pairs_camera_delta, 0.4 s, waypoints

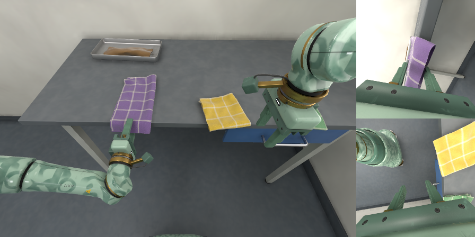R 215 33 393, -1 61 79, -1 -79 61, 50. L -169 29 581, 2 -76 65, 0 65 76, 42. Base. Head 0 52. Camera 1325, 0 -61 -79

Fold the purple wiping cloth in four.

R: position x=+0 y=+0 z=+0 | L: position x=-1 y=+3 z=-4 rotation rx=+2.1 ry=+0.4 rz=-0.3 | base forward=+0 left=+0 turn_left=+0.0 | head pan=+0.1 tilt=+0.0
